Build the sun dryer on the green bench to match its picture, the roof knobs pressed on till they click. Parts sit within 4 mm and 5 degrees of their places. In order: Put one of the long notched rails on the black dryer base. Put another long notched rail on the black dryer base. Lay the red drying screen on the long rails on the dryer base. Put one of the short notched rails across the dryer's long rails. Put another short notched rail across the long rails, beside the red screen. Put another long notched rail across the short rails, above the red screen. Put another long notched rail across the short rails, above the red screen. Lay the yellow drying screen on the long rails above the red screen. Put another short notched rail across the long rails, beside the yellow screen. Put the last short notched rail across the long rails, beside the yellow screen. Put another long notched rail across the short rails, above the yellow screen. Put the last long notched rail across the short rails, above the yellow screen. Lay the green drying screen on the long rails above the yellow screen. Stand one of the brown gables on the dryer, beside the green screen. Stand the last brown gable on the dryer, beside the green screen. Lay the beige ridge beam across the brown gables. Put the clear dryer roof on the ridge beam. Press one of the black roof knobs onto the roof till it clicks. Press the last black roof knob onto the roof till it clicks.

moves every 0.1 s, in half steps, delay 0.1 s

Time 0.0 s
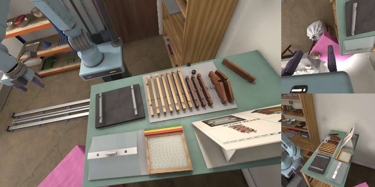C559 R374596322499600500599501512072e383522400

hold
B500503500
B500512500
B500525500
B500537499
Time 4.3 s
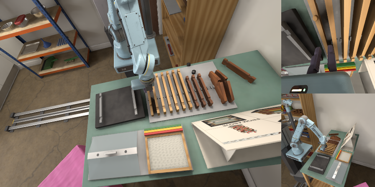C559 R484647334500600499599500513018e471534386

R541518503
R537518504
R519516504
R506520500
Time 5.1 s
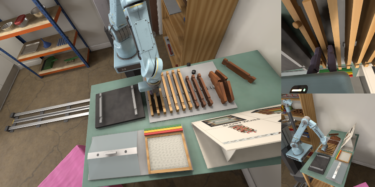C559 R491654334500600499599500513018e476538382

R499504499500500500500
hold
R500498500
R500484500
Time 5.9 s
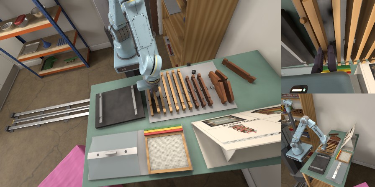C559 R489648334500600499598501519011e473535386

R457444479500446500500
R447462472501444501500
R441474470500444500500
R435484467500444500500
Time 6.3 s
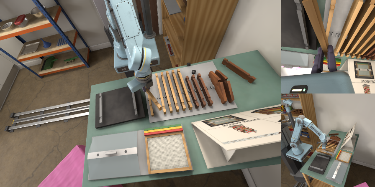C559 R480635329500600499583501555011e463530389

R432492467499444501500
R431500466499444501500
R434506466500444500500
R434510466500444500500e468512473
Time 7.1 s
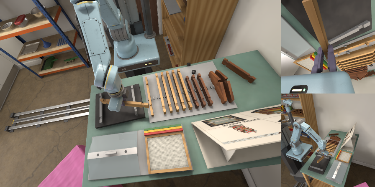C559 R451636314500600499512501599011e446534379

R447526475500460500500
R464526480500476500500
R483526489
R494516497
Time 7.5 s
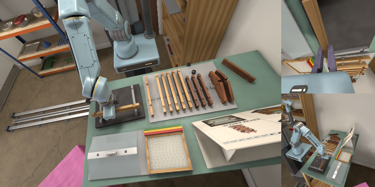C559 R440642309499600499483501599011e439538372

R497510500
hold
hold
hold
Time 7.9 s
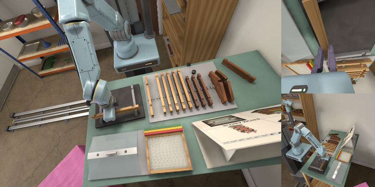C559 R439644308499600499483501599011e438540371

R501510501501500499500
R501520501
R499524501
R499522501
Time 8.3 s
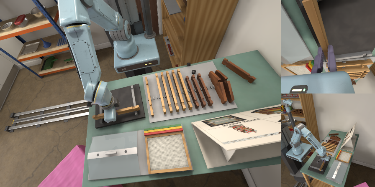C559 R439647308500600500483500599011e438541370

R500518500
R500514500
hold
hold
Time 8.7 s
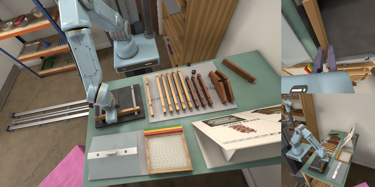C559 R439650309500600499483501599011e438542368

R500502500
R500500500
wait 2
R500500500500500500510
R500500500500500500507
hold
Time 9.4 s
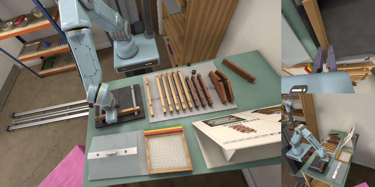C559 R439650309500600500483500599015e438542368

hold
R499498501
R499494504
R502478504500502500500
R506454505500506500500
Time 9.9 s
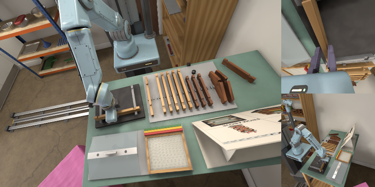C559 R439650309500600500483500599018e437542368

R519444509500520500500
R539450520500540500500
R556464525503554500500
R565478530501560501500
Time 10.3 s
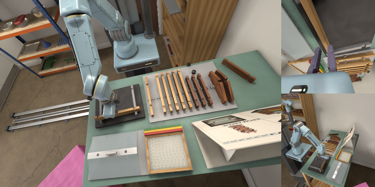C559 R443639311500600499499501600018e441536375

R569490531500562500500
R568498533500560500500
R566504531500560500500
R569508531500560500500
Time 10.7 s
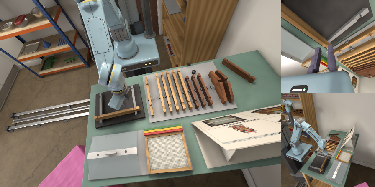C559 R458636318500600499544501590018e451533381

R569510531500560500500
R569512531500560500500
R566516531500560500500
R566518531500560500500
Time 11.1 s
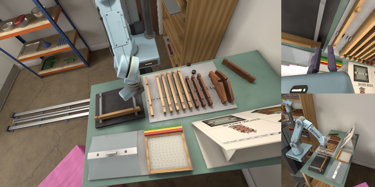C559 R473638325500600499579501562018e461532385

R563520529501558499500
R559520527501552499500e551508512
R548520522500538500500e546510510
R536522517500522500500
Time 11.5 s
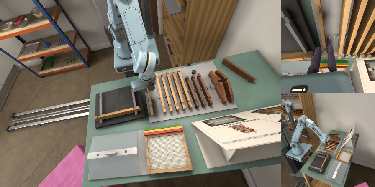C559 R487642332500600499597500523018e472533388

R519520509500510500500
R507510504
R501504501
hold
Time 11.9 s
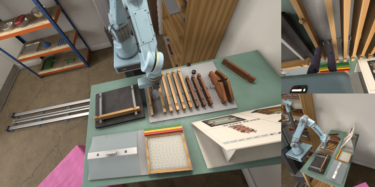C559 R492646334500600498599500512018e476535388

hold
hold
hold
R523510502
R540520504
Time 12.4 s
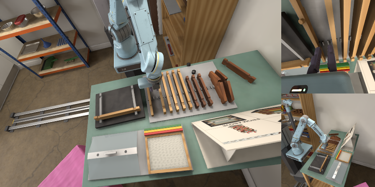C559 R492647334500600498599500512018e476535388

R537522504501500501500
R520516502
R507518501
R501524499
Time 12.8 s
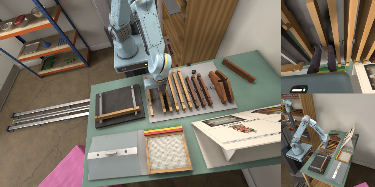C559 R499651335499600499599501512018e481538386

R496522499
R494518500500500500482
hold
hold
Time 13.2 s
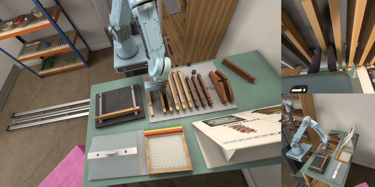C559 R498655335499600499599501512014e482540384

R500500500
hold
hold
R500498500
R500484500
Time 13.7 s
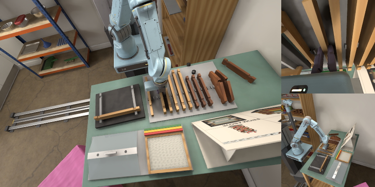C559 R498655335499600499599501512011e482540383

R497464500500496500500
R480446501500480500500
R461438504500464500500
R442448507500452500500
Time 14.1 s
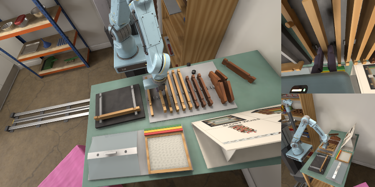C559 R496648335499600499598501519011e479536387

R434464507500446500500
R429478506500444500500
R425484507500444500500
R424490509500444500500
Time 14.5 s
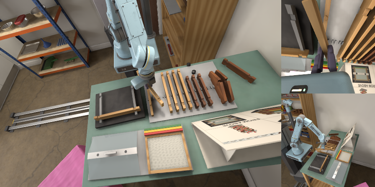C559 R482639336500600499583501555011e465530391

R422494507500444500500
R422496507500444500500
R422498507500444500500
R425500507500444500500
